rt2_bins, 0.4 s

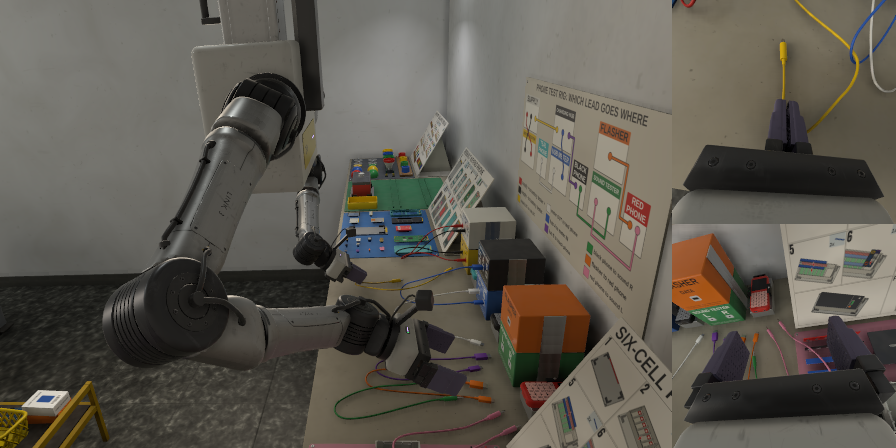R 333 -361 178, 90 0 -44, 0 -100 0, 94. L 176 209 33, 81 9 -59, 11 -99 0, 2. Base. Camera 219 -995 681, -8 93 -37, 100 6 -6

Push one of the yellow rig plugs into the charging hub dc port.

0 128 128 128 128 128 128 0 117 128 124 128 128 123 210 128 128 128
